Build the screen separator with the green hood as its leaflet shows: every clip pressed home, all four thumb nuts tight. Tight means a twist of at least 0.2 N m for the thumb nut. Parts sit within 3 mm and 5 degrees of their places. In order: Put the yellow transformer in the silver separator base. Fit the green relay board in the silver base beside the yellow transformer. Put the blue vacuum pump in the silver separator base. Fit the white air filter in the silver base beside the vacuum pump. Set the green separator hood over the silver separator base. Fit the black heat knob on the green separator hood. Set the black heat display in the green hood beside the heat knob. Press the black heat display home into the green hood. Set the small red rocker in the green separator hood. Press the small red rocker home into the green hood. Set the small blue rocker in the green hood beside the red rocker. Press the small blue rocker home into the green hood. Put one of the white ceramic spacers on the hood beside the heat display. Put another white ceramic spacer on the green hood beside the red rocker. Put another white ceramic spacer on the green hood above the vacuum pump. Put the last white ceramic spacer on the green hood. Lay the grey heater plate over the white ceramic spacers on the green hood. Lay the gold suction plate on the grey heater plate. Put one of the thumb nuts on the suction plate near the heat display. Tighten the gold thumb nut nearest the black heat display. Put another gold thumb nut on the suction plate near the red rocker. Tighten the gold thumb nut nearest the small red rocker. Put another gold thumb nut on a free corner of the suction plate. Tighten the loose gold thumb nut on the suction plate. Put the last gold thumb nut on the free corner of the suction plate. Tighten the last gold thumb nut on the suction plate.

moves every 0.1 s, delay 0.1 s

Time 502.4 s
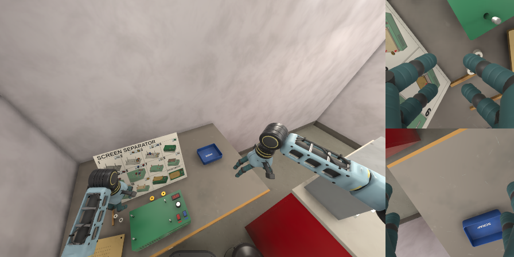C543 R565631322500600500400500500111t519434631i519566631m481566631r481434631e618578266 L412666300493600498506498400026t519521631i519479631m481479631r481521631e427621225 E500543

L459498475500468508500
L479498486500483505500
hold
hold
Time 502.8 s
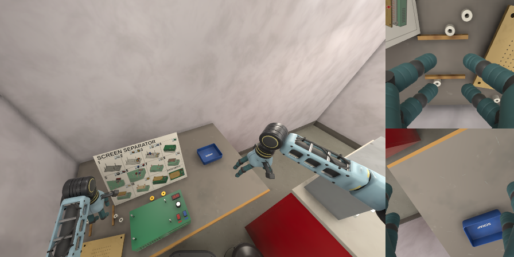C543 R565631322501600500400501500111t519434631i519566631m481566631r481434631e618578266 L399665292487599494542500409026t519521631i519479631m481479631r481521631e427621222 E500543

hold
hold
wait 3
L501500499
hold
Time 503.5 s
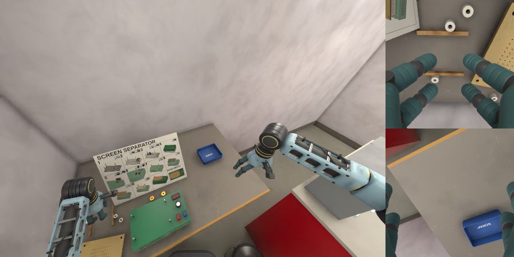C543 R565631322501600500400501500111t519434631i519566631m481566631r481434631e618578266 L399665292486599494542500409026t519521631i519479631m481479631r481521631e427621222 E500543

hold
hold
L500512498
L499524498
L499534498
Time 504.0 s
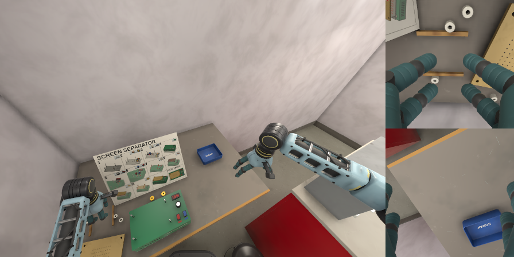C543 R565631322500600500400500500111t519434631i519566631m481566631r481434631e618578266 L399667292486599494542500409026t519521631i519479631m481479631r481521631e427621222 E500543

L500537499
L500537499
L500535499
L500524499
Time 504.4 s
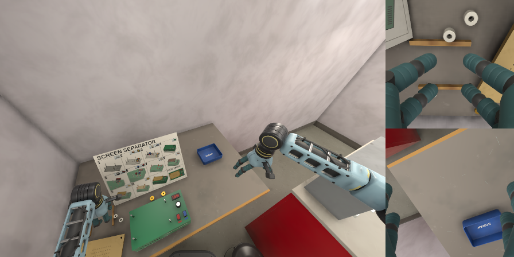C543 R565631322500600500400500500111t519434631i519566631m481566631r481434631e618578266 L399679292487599494543500410026t519521631i519479631m481479631r481521631e428621222 E500543

L500513499
hold
hold
hold
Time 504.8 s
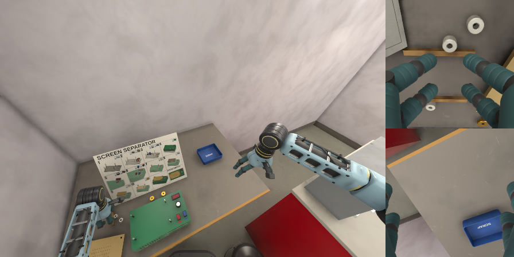C543 R565631322501600500400501500111t519434631i519566631m481566631r481434631e618578266 L399684292486599494543500409026t519521631i519479631m481479631r481521631e429621222 E500543

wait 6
L500501499
L500503499
L499506499
L499507499
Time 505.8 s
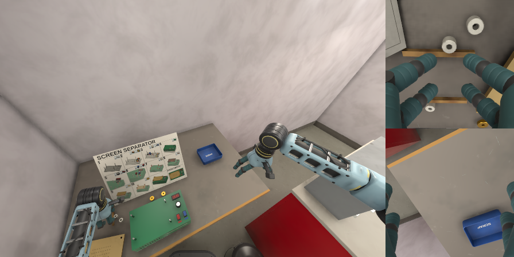C543 R565631322501600500400501500111t519434631i519566631m481566631r481434631e618578266 L399684292486599494542500409026t519521631i519479631m481479631r481521631e429621222 E500543

L499507499
L500507500
L500507500
L500508500
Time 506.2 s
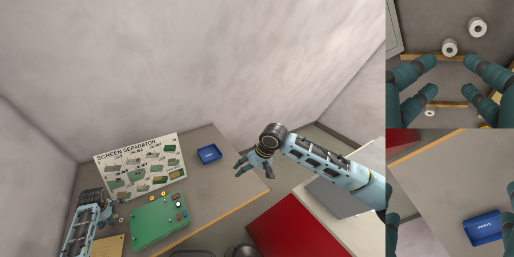C543 R565631322501600500400501500111t519434631i519566631m481566631r481434631e618578266 L399687292486599494543500409026t519521631i519479631m481479631r481521631e429621223 E500543

L500508499
L500508499
L500507499
L500507500
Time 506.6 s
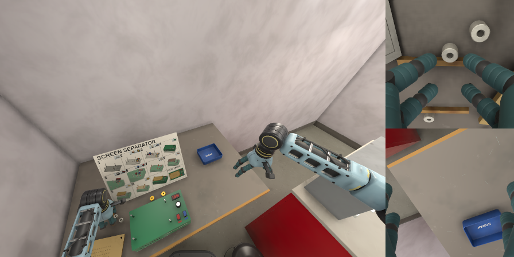C543 R565631322501600500400501500111t519434631i519566631m481566631r481434631e618578266 L399690292487599494542500409026t519521631i519479631m481479631r481521631e429621223 E500543

L500507499
L500507499
L500506499
hold
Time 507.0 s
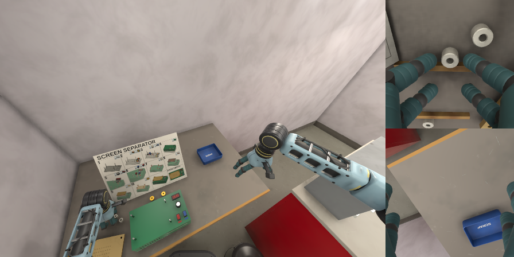C543 R565631322501600500400501500111t519434631i519566631m481566631r481434631e618578266 L399692292486599494542500409026t519521631i519479631m481479631r481521631e429622224 E500543

hold
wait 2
Lt500495500i500505500m500505500r500494500
hold
Lt500495500i500505500m500505500
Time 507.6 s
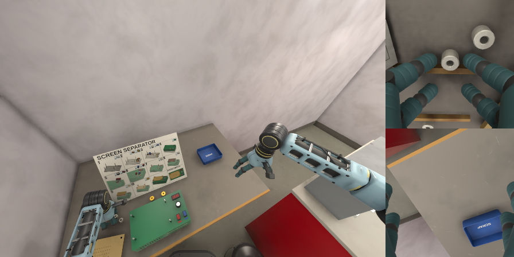C543 R565631322501600500400501500111t519434631i519566631m481566631r481434631e618578266 L399693292486599494542500409021t519519631i519481631m481481631r481519631e429622224 E500543

Lt500495500i500505500m500505500r500494500
Lt500495500i500505500m500505500r500494500
Lt500500499i500501500m500505500
Lt500501499i500500499m500505500r500494500
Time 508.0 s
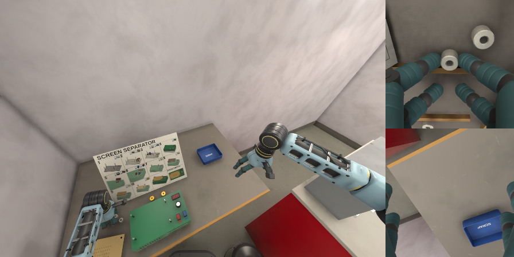C543 R565631322500600500400500500111t519434631i519566631m481566631r481434631e617578266 L399693292486599494542500409015t519515632i519484632m481486631r481513631e429622224 E500543

Lm500505500r500494500
Lm500505500r500494500
Lm500505500
Li500502499m500501499r500498499
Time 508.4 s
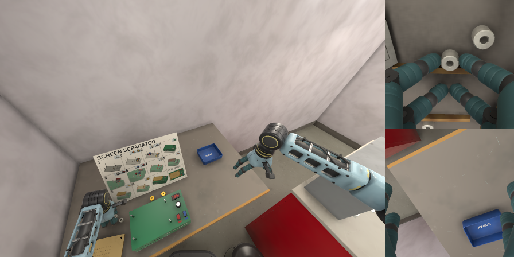C543 R565631322501600500400501500111t519434631i519566631m481566631r481434631e618578266 L399693292486599494542500409017t519516631i519483631m481492631r481506632e429622224 E500543

Lt500496499i500507498m500505497r500494497
Lt500493498i500512496m500510495r500489494
Lt500492497i500513495m500512494r500487493
Lr500488494
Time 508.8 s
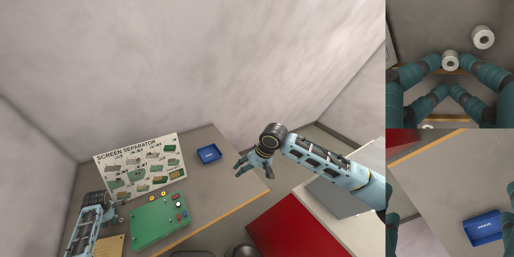C543 R565631322500600500400500500111t519434631i519566631m481566631r481434631e618578266 L399693292486599494542500409014t519515631i519486631m481493630r481505631e429622224 E500543

Lt500492497m500512495r500488494
hold
hold
L500496499
L500492499
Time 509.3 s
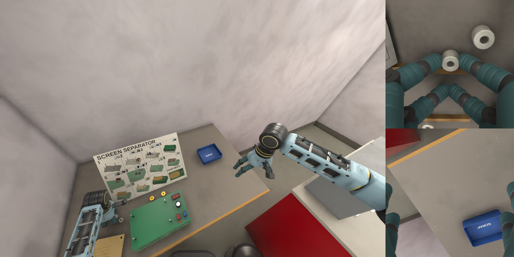C543 R565631322501600500400501500111t519434631i519566631m481566631r481434631e618578266 L399693292486599494542500409012t519515630i519486630m481493630r481505630e429622224 E500543

L500486499
L499481499
L500476499
L500473500
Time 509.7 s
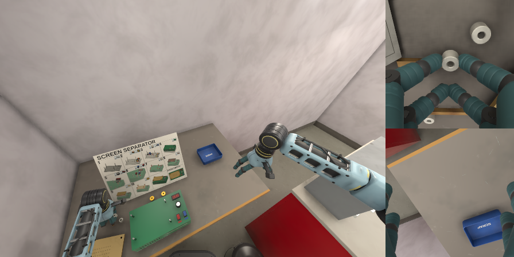C543 R565631322501600500400501500111t519434631i519566631m481566631r481434631e618578266 L399688292486599494542501409012t519515630i519486630m481493631r481505630e429621223 E500543

L500479500
hold
hold
Lt500495498i500508497m500508496r500492496
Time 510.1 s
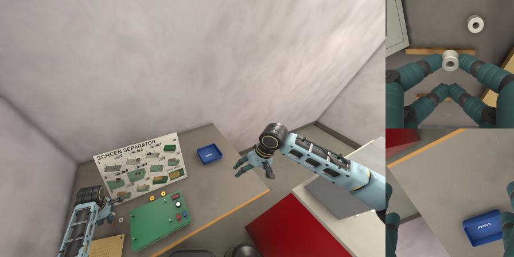C543 R565631322501600500400501500111t519434631i519566631m481566631r481434631e617578266 L399682292486599494542501409012t519515630i519486630m481493631r481505630e428621222 E500543

Lt500497499i500504499m500504498r500495498
hold
hold
Lm500505498
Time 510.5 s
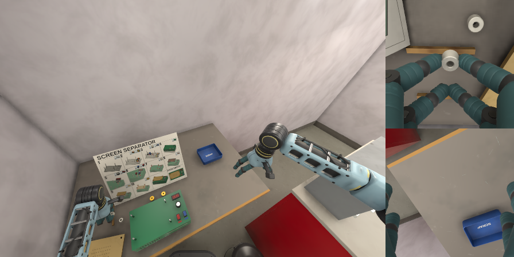C543 R565631322501600500400501500111t519434631i519566631m481566631r481434631e618578266 L399682292486599494542500409013t519515630i519485631m481493631r481505631e428621222 E500543

hold
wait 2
L510486501
L520473503
L529463505
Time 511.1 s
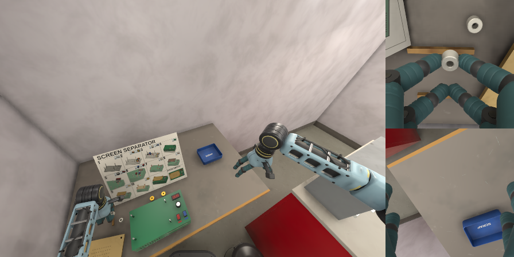C543 R565631322501600500400501500111t519434631i519566631m481566631r481434631e618578266 L401678293486599494542501409014t519515630i519485631m481493631r481505631e429621222 E500543

L532461505i500507497m500506497r500493497
L533463504t500496499i500508497m500508497r500492496e506502505
L533466502t500495498i500510496m500509496r500491495
L533468501t500494498i500510496m500510495r500489495
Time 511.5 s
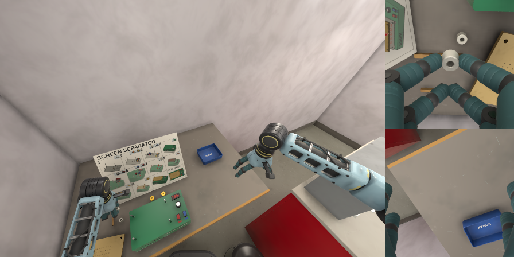C543 R565631322501600500400501500111t519434631i519566631m481566631r481434631e617578266 L412666294486599495542501409013t519515630i519486630m481493630r481505630e432622222 E500543

L531471500t500493498i500511496m500511495r500488495
L522479500t500492497m500512494r500488494
L512488499i500512496
hold
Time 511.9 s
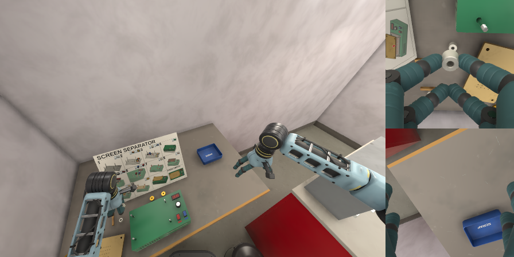C543 R565631322501600500400501500111t519434631i519566631m481566631r481434631e617578266 L419659295486599495542501409012t519514630i519486630m481493630r481504631e434622223 E500543

L501499499t500496499i500508497m500508497r500492496
Lt500498500i500505498m500505498r500495498
hold
L501499500
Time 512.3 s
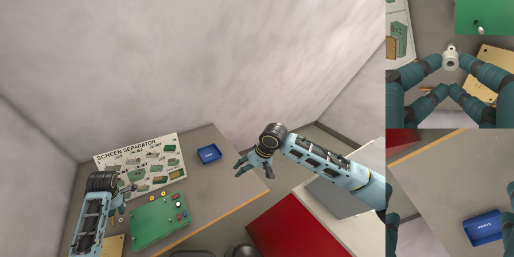C543 R565631322501600500400501500111t519434631i519566631m481566631r481434631e618578266 L420659295486599494542500409013t519515631i519486631m481493631r481505631e434622224 E500543

L507498506500501500500i500504499e497501509
L518495516500502500500e492501519
L528493525500503500500e480499529
L531491528500503499500e463494534
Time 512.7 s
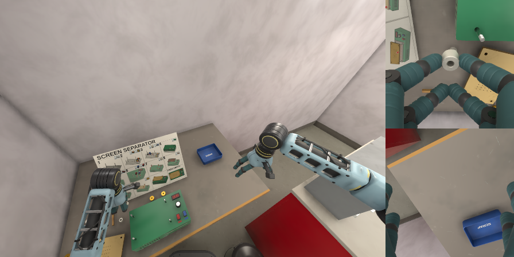C543 R565630322501600500400501500111t519434631i519566631m481566631r481434631e617578266 L423658298486599494541500409014t519515631i519486631m481493631r481505631e433623226 E500543

L532491525500503499500t500495499i500507498m500507498r500493497e447487538
L536491523500503499500t500494498i500508497m500508497r500491496e441479546
L545490523500504499500i500510497m500510496r500490496e451475557
L558489523499504499500t500493497i500511496m500511495r500489495e472475566
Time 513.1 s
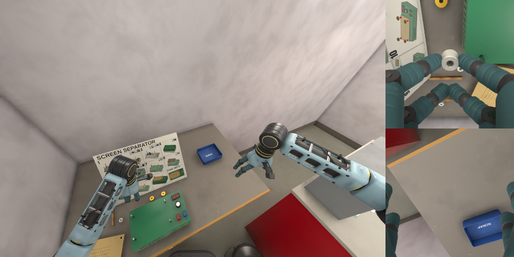C543 R565631322500600500400500500111t519434631i519566631m481566631r481434631e617578266 L435655307485599495538501407013t519514631i519486631m481493631r481505631e419620238 E500543

L576490517499504499500i500512495m500512494r500488494e500482565
L583500499499501499500t500493497i500513495e518492548
L564511482500497499500r500487493e507492529
L535518472501493498500m500512494e487487514
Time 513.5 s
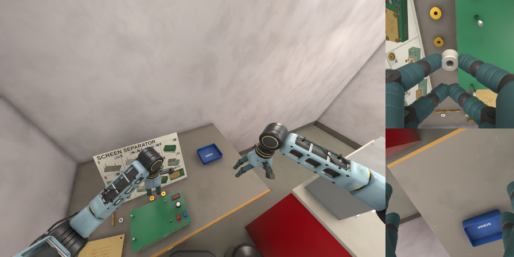C543 R565631321501600500400501500111t519434631i519566631m481566631r481434631e617578265 L461654310484599495535500406012t519514630i519486631m481493631r481504631e416613260 E500543

L508518473500492498500e474484507
L496513480
L494507489499496498500e486491502
hold
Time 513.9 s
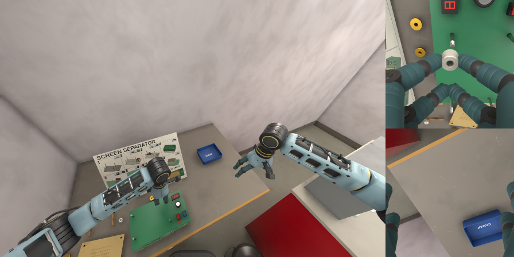C543 R565630322501600500400501500111t519434631i519566631m481566631r481434631e618578266 L463658304486599494541501409012t519514630i519486631m481493631r481504631e411610262 E500543

Lt500495498i500508497m500508496r500492496
Lt500497499i500505498m500505498r500495498
hold
hold
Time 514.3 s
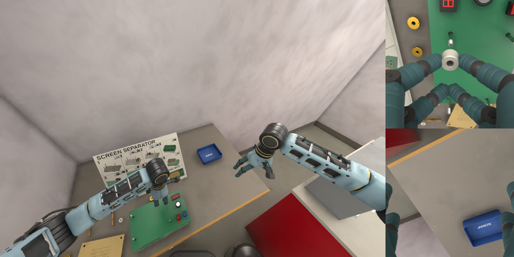C543 R565631322500600500400500500111t519434631i519566631m481566631r481434631e617578265 L463659304486599493543500409013t519515630i519486631m481493631r481505631e409609262 E500543

L499500498t500497499
hold
L499500498
hold
hold
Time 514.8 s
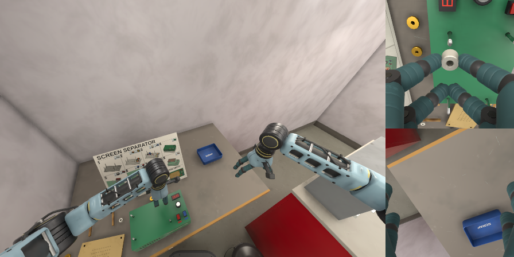C543 R565631322500600500400500500111t519434631i519566631m481566631r481434631e617578265 L463659303487599493542500409013t519515630i519486631m481493631r481505631e409609262 E500543

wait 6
L499501499
L500503499
L500505500
L500507500
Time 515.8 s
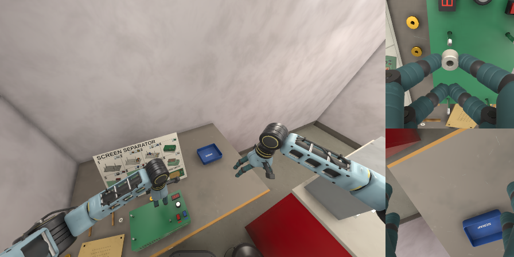C543 R565631322500600500400500500111t519434631i519566631m481566631r481434631e617578266 L463659303487599493542500409013t519515630i519486631m481493631r481505631e409609261 E500543

L500507500
L500507499
L500507498501500500500
L500508498
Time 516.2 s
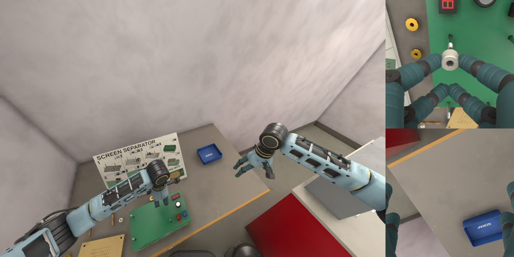C543 R565631322500600500400500500111t519434631i519566631m481566631r481434631e617578265 L463662304487599493542500409013t519515630i519486631m481493631r481505631e410609261 E500543

L500508498
L499507498
L499505499
L499504499
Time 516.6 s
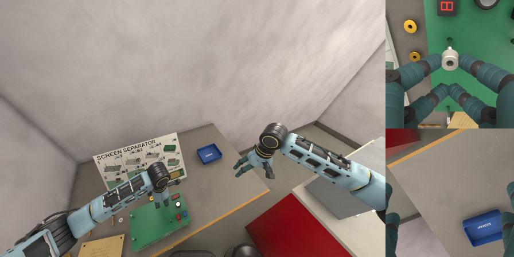C543 R565631322500600500400500500111t519434631i519566631m481566631r481434631e617578266 L463664303486599494542500409013t519515630i519486631m481493631r481505631e410610261 E500543

L499504500
L499504499
L499504499
L500504499
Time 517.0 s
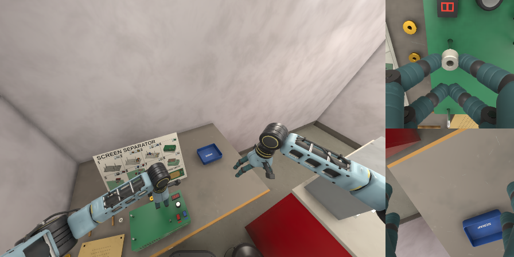C543 R565631322500600500400500500111t519434631i519566631m481566631r481434631e617578266 L463666304487599494542500409013t519515630i519486631m481493631r481505631e410610260 E500543

L500504499
L500504499
L500504499
L500503499
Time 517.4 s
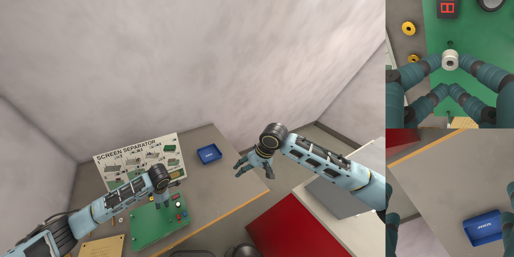C543 R565631322500600500400500500111t519434631i519566631m481566631r481434631e617578266 L463667304486599494543500409013t519515630i519486631m481493631r481505631e410610260 E500543

hold
hold
hold
hold
hold
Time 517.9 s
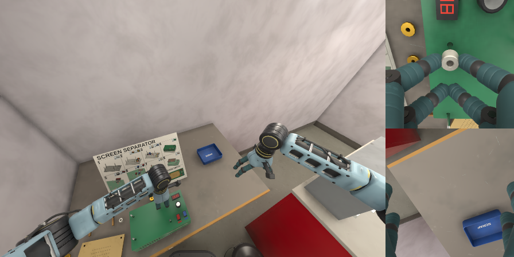C543 R565631322500600500400500500111t519434631i519566631m481566631r481434631e618578266 L463668304487599494542500409013t519515630i519486631m481493631r481505631e410610260 E500543

hold
L500499500
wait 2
L500501499
L500503499
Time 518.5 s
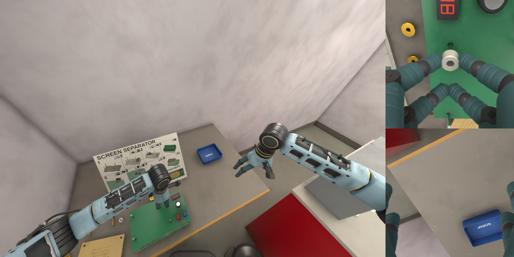C543 R565630322501600500400501500111t519434631i519566631m481566631r481434631e618578266 L463668304487599494542500409013t519515631i519486631m481493631r481505631e410610260 E500543

L500506499
L500507499
L500507499
L500507499
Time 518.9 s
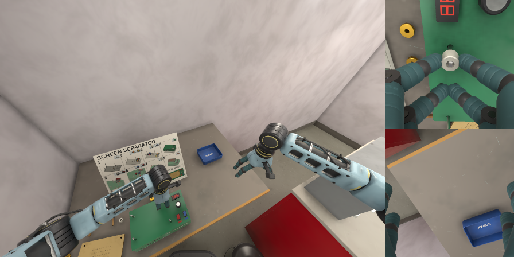C543 R565631322501600500400501500111t519434631i519566631m481566631r481434631e618578266 L463670304486599494543500409013t519515631i519486631m481493631r481505631e411610260 E500543

L500507500
L500507500
L500506500
L500505499
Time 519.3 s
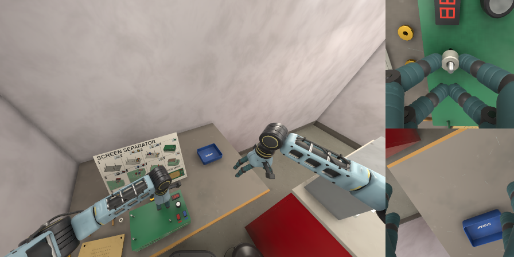C543 R565630322501600500400501500111t519434631i519566631m481566631r481434631e618578266 L463672304486599494542500409013t519515631i519486631m481493631r481505631e411611260 E500543

L500505500i500506498m500506497r500494497
L500504500t500496499i500508497m500508497r500492496
L500504500t500497500i500506498m500506498r500494498
L500504499t500496499i500507498m500507497r500493497
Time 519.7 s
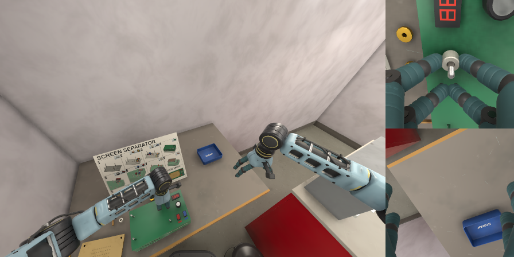C543 R565630322501600500400501500111t519434631i519566631m481566631r481434631e618578266 L463674304487599494542500409013t519515631i519486631m481493631r481505631e412611260 E500543

L500503499t500494498i500508497m500508496r500492496
L500502499t500495498i500506498m500507497r500493496
Lt500496498i500505498m500505497r500494497
Lt500497499
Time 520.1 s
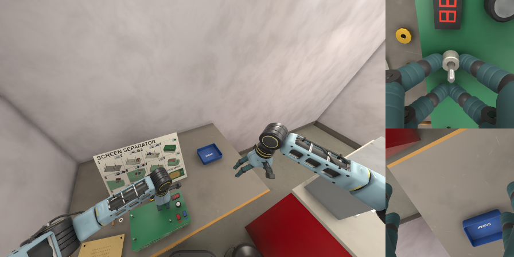C543 R565630322500600500400500500111t519434631i519566631m481566631r481434631e618578266 L463675304487599494542500409012t518515631i519486631m481493631r481505631e412611260 E500543

Lm500506498
Lm500506498
Li500504498m500505498r500495498
Lt500499499i500501499m500502499r500498499
Lt500501500i500499500m500499500r500501500
Lt500503500i500497500m500497500r500503500
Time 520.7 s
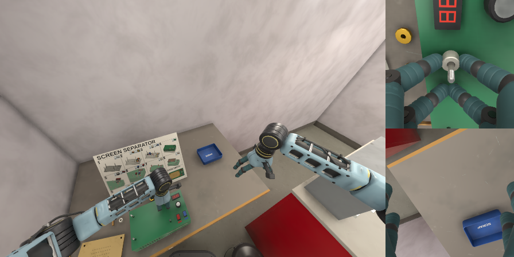C543 R565630322500600500400500500111t519434631i519566631m481566631r481434631e618578266 L463675304487599494542500409013t518516631i519486630m481492631r481505631e412611259 E500543

Lt500505500i500495500m500495500r500505500
Lt500508500i500492500m500488500r500515500
Lt500504500i500495500
Lt500501500
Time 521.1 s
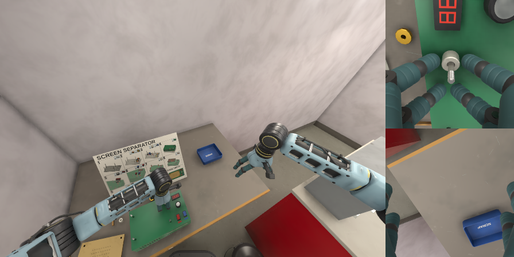C543 R565631322500600500400500500111t519434631i519566631m481566631r481434631e617578265 L463675304487599494542500409026t518522631i519480631m481485631r481514631e412611259 E500543

Lm500496500
hold
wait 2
L499496499
L499491499
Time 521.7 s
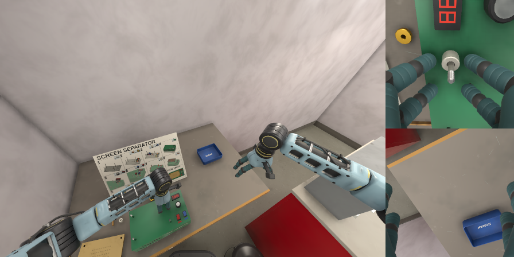C543 R565631322500600500400500500111t519434631i519566631m481566631r481434631e617578266 L463675304487599494542500409027t518522631i519479631m481479631r481521631e412611259 E500543

L499485499
L499481499
L500475499
L500471498
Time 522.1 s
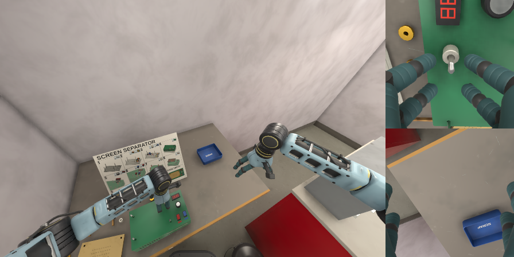C543 R565631322500600500400500500111t519434631i519566631m481566631r481434631e617578266 L463671304487599494543500409027t518522631i519479631m481479631r481521631e411611260 E500543

L500477498
hold
hold
hold
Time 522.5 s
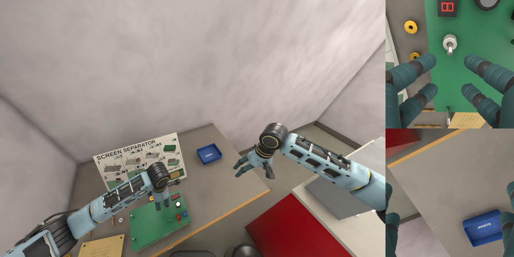C543 R565631322500600500400500500111t519434631i519566631m481566631r481434631e617578266 L463664304487599494542500409027t518522631i519479631m481479631r481521631e410610260 E500543

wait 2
L499499498
L495499498499500499500
L487500497499499498500e496503487
L475501496498497496500e493507474
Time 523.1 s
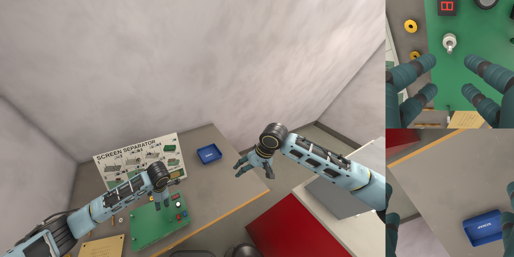C543 R565631322500600500400500500111t519434631i519566631m481566631r481434631e617578266 L463663303487599494542500409027t518522631i519479631m481479631r481521631e410610260 E500543

L460502493498496496500e491509460
L443503488498495498500e488507450
L426503483499494501500e486503443
L413501477499494505500e485498440
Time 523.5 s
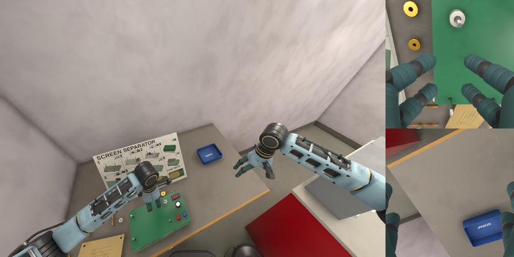C543 R565631322500600500400500500111t519434631i519566631m481566631r481434631e617578265 L450664301492599491546495412027t518522631i519479631m481479631r481521631e405612244 E500543

L407498471498495509500e485493441
L409495468498496512500e487489448
L420492470497498512500e489488457
L440491475497499510500
